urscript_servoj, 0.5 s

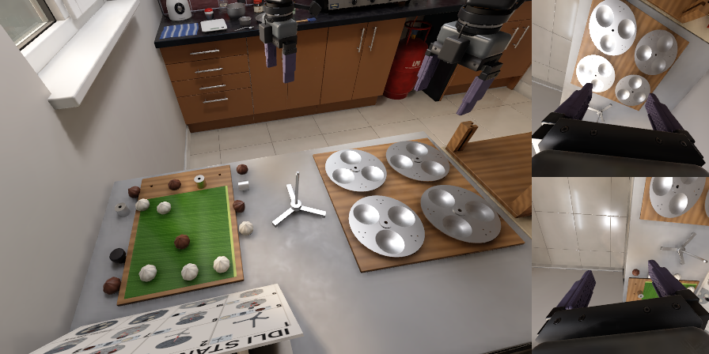R joints 14 -7 -30 82 7 -97 23, 463 -17 276, 0 0 -100, 0 100 0, 94. L joints -30 0 6 129 17 -100 -22, 250 302 299, 0 0 -100, 0 100 0, 94. Torso joints 786. Base. Camera 758 594 587, -24 -63 -74, -91 41 -5
servoj([0.2402, -0.1187, -0.5171, 1.4307, 0.1273, -1.6998, 0.4026]) # right
rq_move(0) # right
servoj([-0.5312, -0.0046, 0.1024, 2.2595, 0.3026, -1.7367, -0.3893]) # left
rq_move(0) # left
set_torso([0.786])
set_base([0.000, 0.000, 0.0000])

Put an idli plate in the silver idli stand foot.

servoj([0.2397, -0.1194, -0.5152, 1.4316, 0.1270, -1.6992, 0.4014]) # right
servoj([-0.5304, -0.0017, 0.1006, 2.2586, 0.3020, -1.7375, -0.3859]) # left
set_base([0.071, -0.071, 0.2716])
